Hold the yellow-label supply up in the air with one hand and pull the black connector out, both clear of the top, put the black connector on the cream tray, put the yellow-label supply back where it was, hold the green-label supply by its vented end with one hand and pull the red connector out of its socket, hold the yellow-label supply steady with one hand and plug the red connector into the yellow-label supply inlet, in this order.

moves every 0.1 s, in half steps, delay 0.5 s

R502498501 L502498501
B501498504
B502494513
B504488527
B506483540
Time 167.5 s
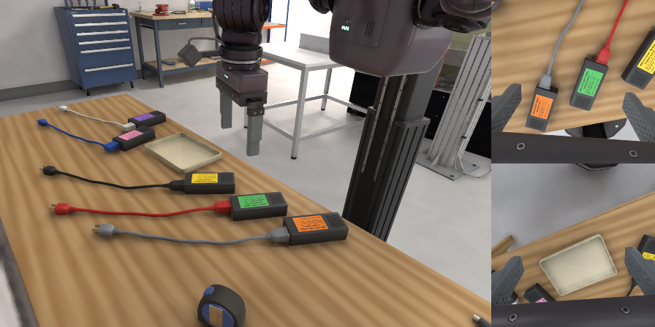C530 R491547482500600500542500409110e513454552 L497562378500600500458500591110e569483363

B508478551
B509473559
R501500503 B510470566
B511469571
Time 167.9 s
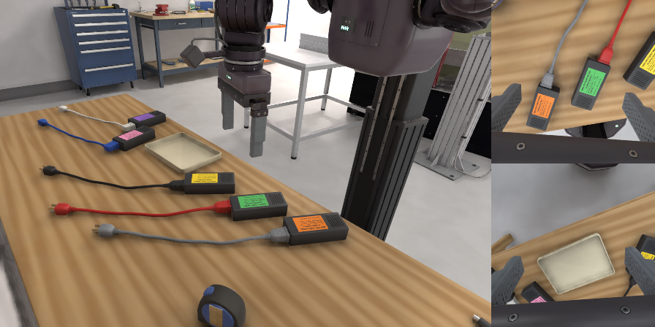C530 R490547479500600500546500411110e508454550 L500562375500600500454500589110e571483364

B512468573
B512468573
B512470570
B511472564
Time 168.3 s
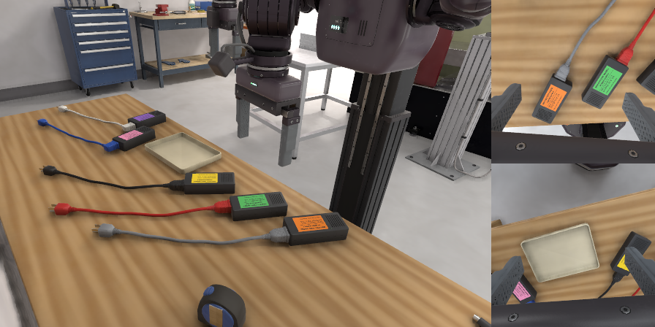C530 R483547468500600500561500420110e489454540 L511562367500600500439500579110e584483369

B509475556
B507480547
B505485536
B503490523
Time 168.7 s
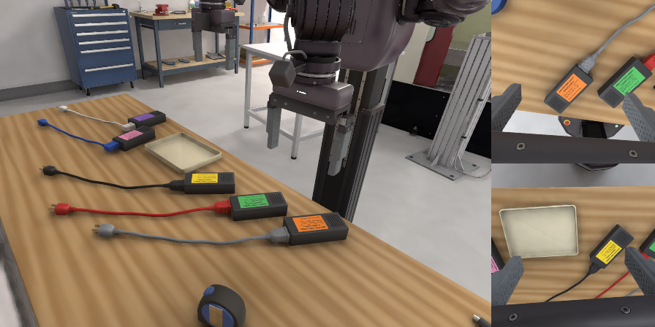C530 R477547452500600500577500436110e468454524 L528562360500600500423500564110e598483377

B501495510
hold
hold
hold
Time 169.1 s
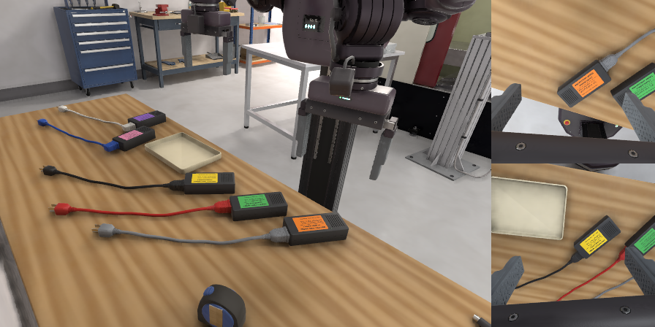C530 R476547441500600500585500448110e456454510 L539562357500600500415500552110e607483385

hold
hold
hold
R500498503
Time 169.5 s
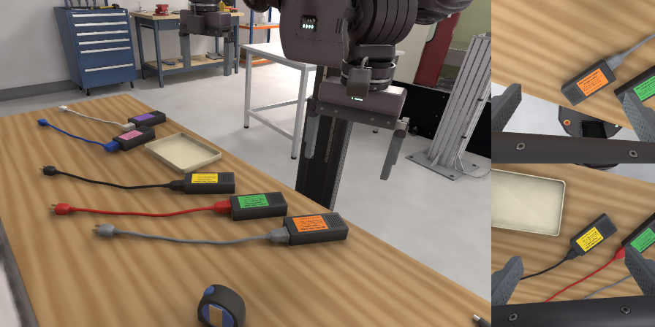C530 R476547440500600500586500450110e454454509 L541562357500600500414500550110e608483386

R494496502
R485494504497502500500
R475492504496502501500
R465490507496502501500e499500521
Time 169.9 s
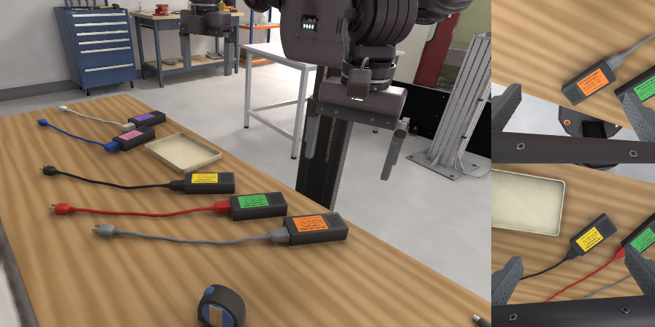C530 R476547439500600500586500450110e454454509 L541562357500600500414500550110e608483386

R458486507493504500500e499498528
R452484509493504500500e498502534
R444486513490504500500e497506538
R439486516490504500500e496510544
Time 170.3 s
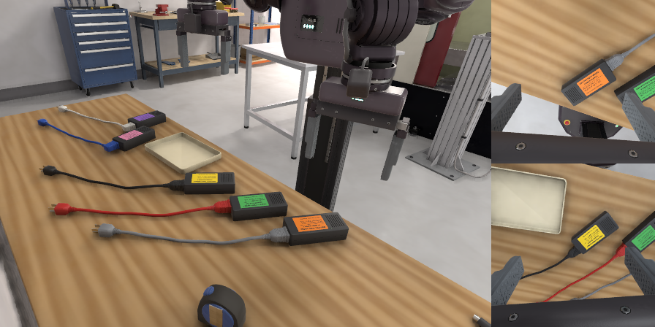C530 R473546440500600499586499449110e454454511 L541562357500600500414500550110e608483386

R435486520489504499500e494514545
R434490526489504499500e495520549
R435494530488502497500e495524552
R436498532486500495500e493530553
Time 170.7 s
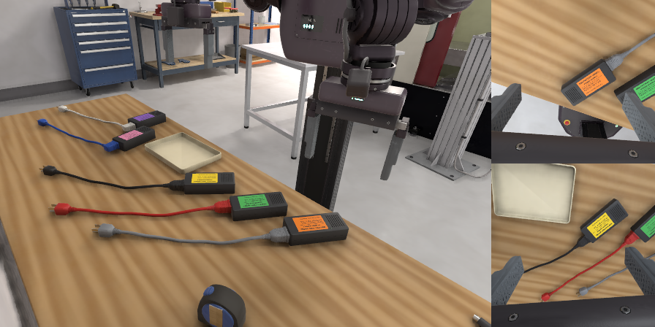C530 R460543442500600491584495446110e453455520 L541562357500600500414500550110e608483386

R440506534486500495500e492538552
R446514534486498495500e492544549
R453522534485494494500e491550545
R462532529484492492500e491556540
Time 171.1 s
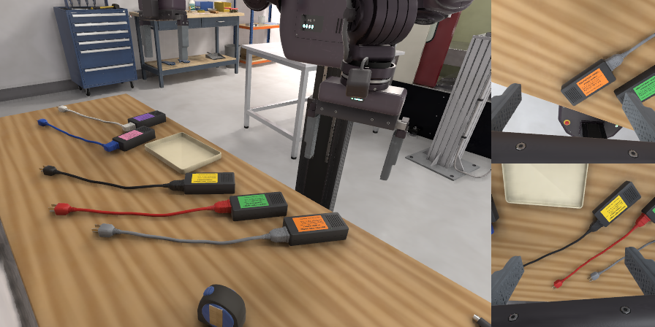C530 R447541446502599483583489445110e452460533 L541562357500600500414500550110e608483386

R473542524484490492500e488564534
R484550515484486492500e487568525
R498558504483480491500e484572512
R511564494484476492500e482578506
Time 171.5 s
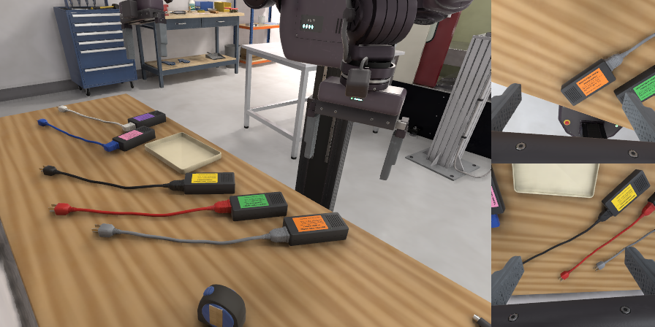C530 R433545454509595471584477451110e450471546 L540562357500600500414500550110e608483386

R525566483482472493500e482580493
R538566473484468495500e478582481
R549566462485464497500e478584469
R557562453483460498500e477576457
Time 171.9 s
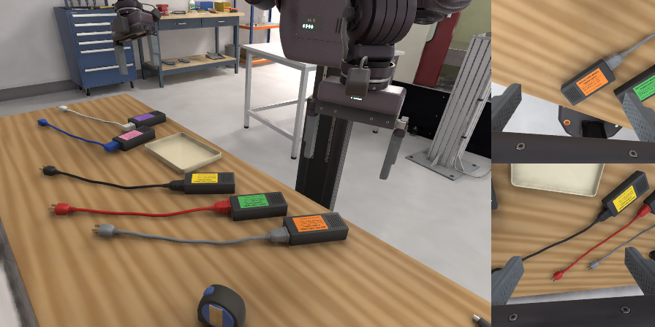C530 R430557456521589460587465466110e447486552 L540562357500600500414500550110e608483386

R564558448483456501500e478568446
R567550443482452506500e478554436
R570548443485450509500e481546426
R571540445486448511500e483536419
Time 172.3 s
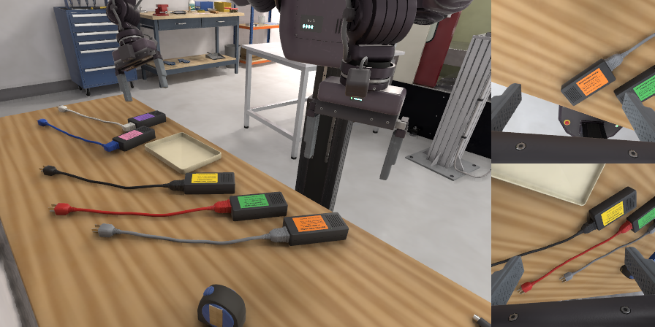C530 R436571450533584456591459490110e444502549 L540562357500600500414500550110e608483386

R569536452487448513500e486520420
R561532455488448517500e489510417
R555528460487448520500e492502418
R546524467489448521500e495492418
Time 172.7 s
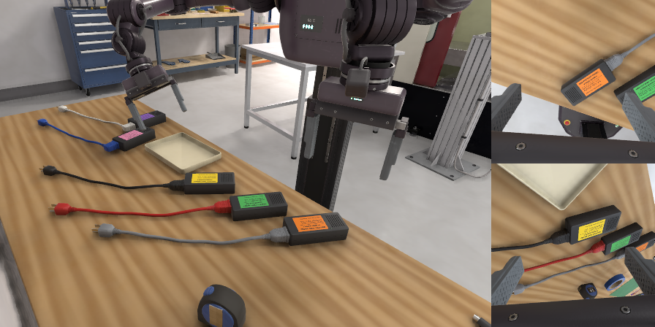C530 R450583438546580461588463529110e439514536 L540562357500600500414500550110e608483386

R535520473491448522500e498484416
R523518477493450523500e502476420
R511516481494454525500e505470428
R499510486495456526500e508468435
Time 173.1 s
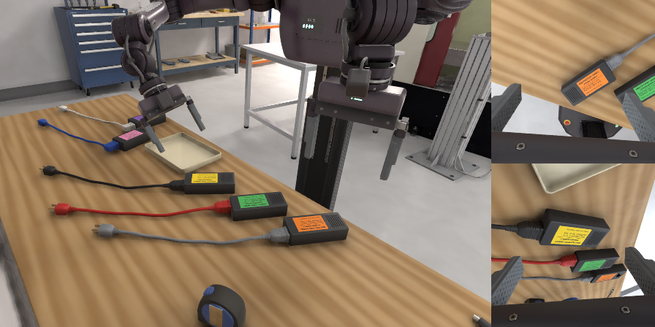C530 R464591427550582473572477565110e437517519 L540562357500600500414500550110e608483386

R490506487495460526500e508466438
R484504489497462525500e512462443
R477500493500466526500e514462449
R475496494500470523500e514464456
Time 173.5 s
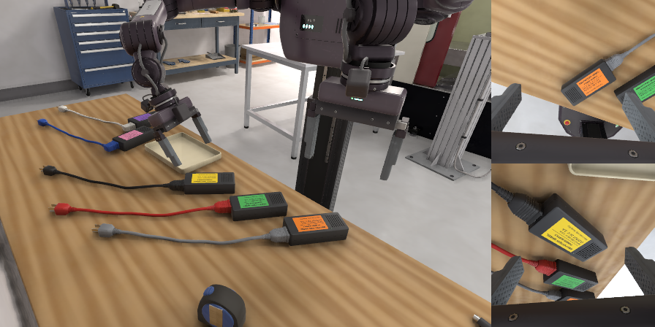C530 R469596421543589486545492589110e437512503 L541562357500600500414500550110e608483386

R472494494500474520500e512470463
R472490494502478519500e515474463
R475492497501480517500e512478473
R479492499500484513500e511482479
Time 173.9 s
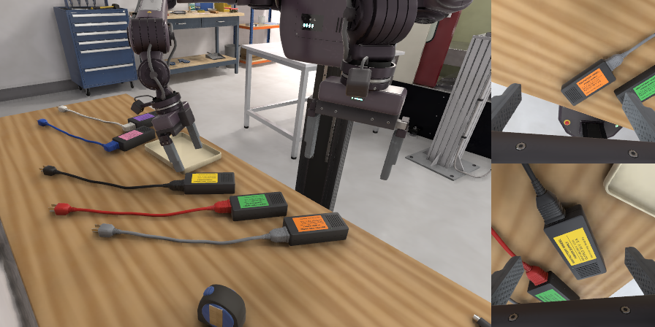C530 R465597419528596495517500599110e439503492 L541562357500600500414500550110e608483386

R483492498500490510500e509486483
R489494499500494507500e509490483
R496496501501496504500
hold
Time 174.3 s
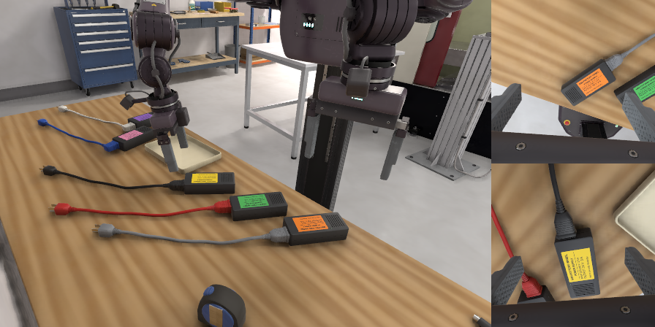C530 R458595417513599500497501600110e441497486 L541563357500600500414500550110e608483386

hold
hold
hold
hold
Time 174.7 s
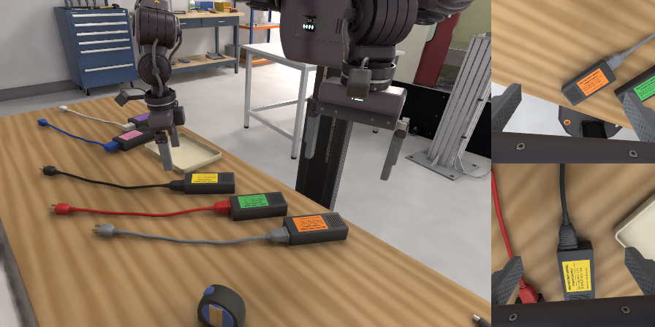C530 R456594416509600501492500600110e443494484 L541562357500600500414500550110e608483386

R504498505
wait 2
R501498502500500500460 L497502510498504501466
R500498503500500500460 L489508519498508501500e488494501
R500498503500500500460 L476516534497514502500e481482505
L464522548495520504500e478488504
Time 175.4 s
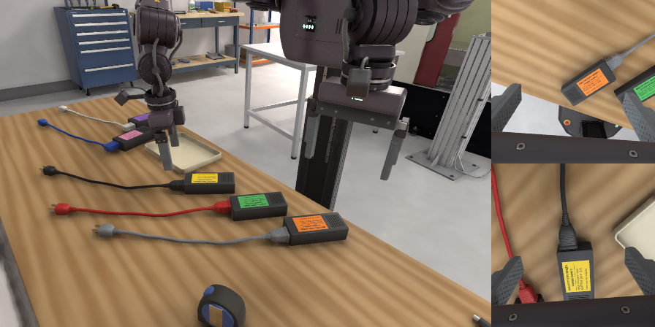C530 R456594417509600501492500600110e443494484 L541562357500600500414500550110e608483386

L458528560494526505500e476500501
L452532565494528505500
R503498500500500500460 L448534570495530506500
R503498500500500500465 L448536570495530506500
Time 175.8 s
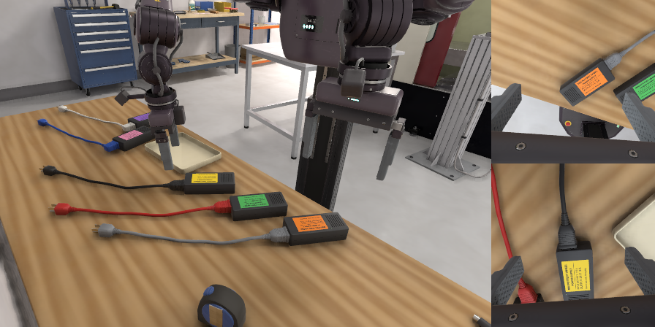C530 R456594417509600501492500600110e442494484 L538564361499600499417500556105e607481386

R501498502 L448534570495530506500
L448534570496532508500
L448534570496532508500e455516504
L448534570496530508500e451514508
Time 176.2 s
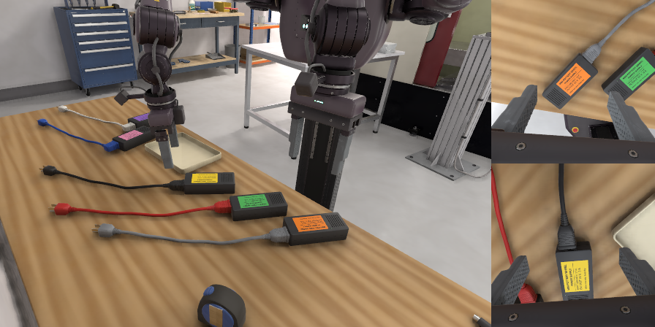C530 R456594417509600501492500600083e443494484 L528571373496600495428500570076e601482386

L448534570496530508500e447516510
L451534571496530508500
L450532569497530510500
L450534569497530510500
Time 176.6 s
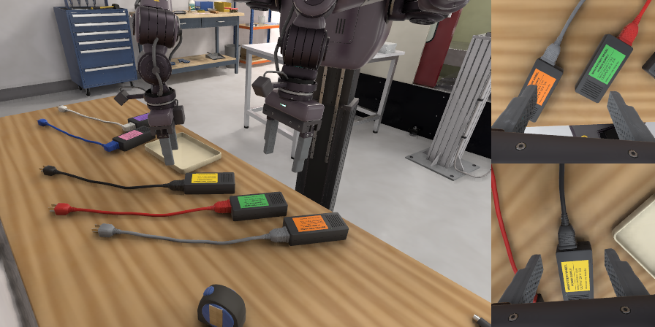C530 R456594417509600501492500600055e443494484 L516579388489599493447500585076e592486387

L453530567499528508500
L458526560499526508500e456518519
L469520544499520506500e467512516
L481512527500512503500e476510511
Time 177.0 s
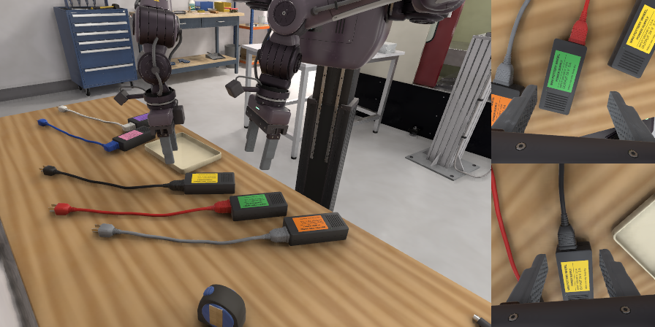C530 R456594417509600501492500600056e443494484 L504587403482598494468500595076e581490389

L493506513500506503500
hold
hold
hold
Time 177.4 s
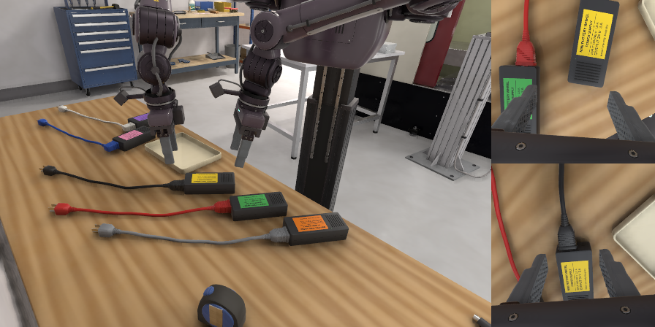C530 R456594417509600501492500600056e443494484 L494594417476597497489500599076e572494393

hold
hold
hold
L504496502
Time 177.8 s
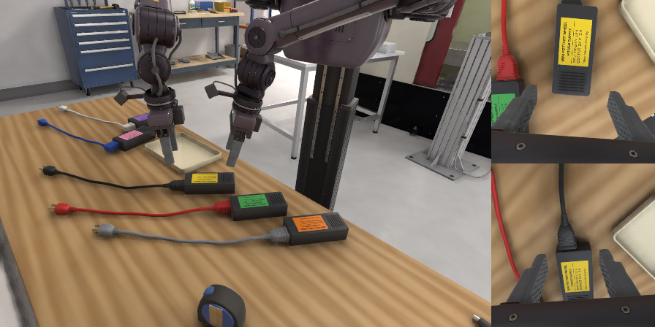C530 R456594417509600501492500600056e443494484 L492595420474597498493500600076e570495393

L507496502
hold
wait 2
R503512498500500500490 L499512498
R505528494 L494528499
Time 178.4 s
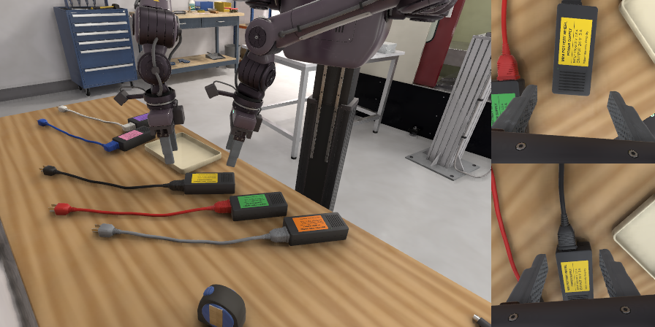C530 R456594417509600501492500600056e443494484 L492595420474597498493500600076e571495393

R508548491 L489548499
R510562490 L486560498
R511566494 L486562498e475538514
R510560500 L486558501
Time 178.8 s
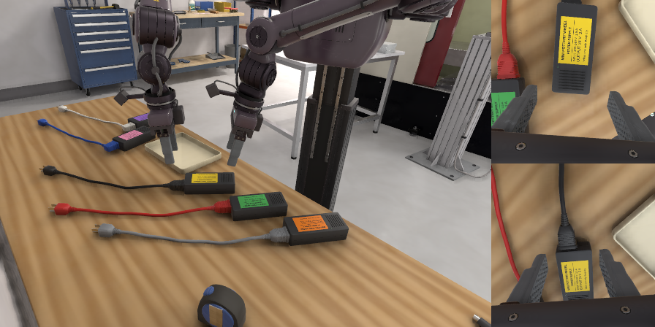C530 R456595417509600501492500600056e443494483 L492596420474597498493500600076e570495393

R507546502 L488546501
R504532502 L494530499
R506518501 L500516500
R504506502 L501506502
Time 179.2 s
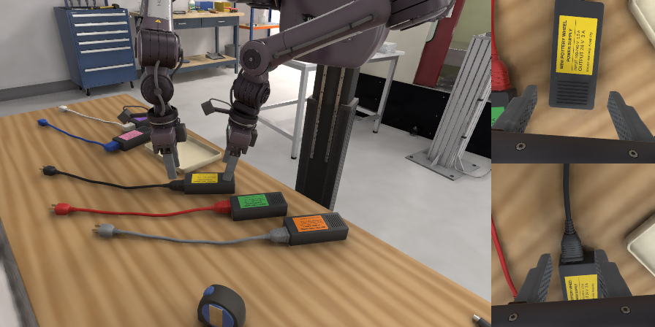C530 R457608415509600501492499600046e445502479 L488608419474597498493500600076e566503396

hold
hold
R503498500500500500460 L503498500500500500460
R503498500500500500460 L503498500500500500460
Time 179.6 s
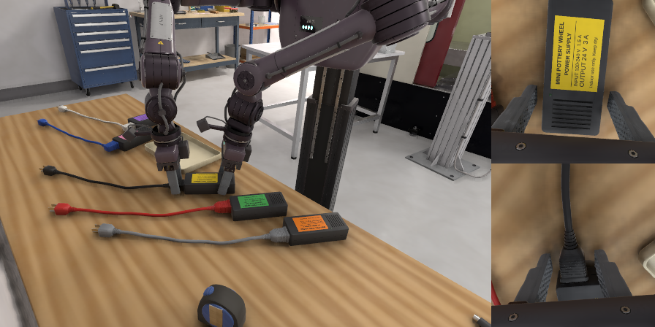C530 R458616415509600501492500600046e446507477 L486616419474597498493500600076e563509398

R503498500500500500460 L503498500500500500460
L503498500500500500460
R502498503498500501461 L501498502500500500460
L503498500500500500490
R504498502500500500500 L503498500501500502490
